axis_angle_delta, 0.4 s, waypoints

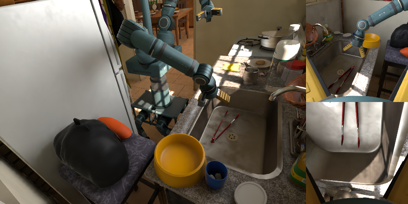R 572 -354 907, 20 37 -91, -98 0 -21, 87. L 415 55 1209, 32 -95 -7, -94 -31 -14, 87. Camera 705 -1010 1405, -49 64 -59, 85 51 -15

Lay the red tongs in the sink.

right position: -0.2 0.0 0.6; rotation: 0.43 0.73 0.53 0.3
left position: 0.0 0.0 0.0; rotation: 0.65 0.58 0.50 0.1; gripper: 8.7
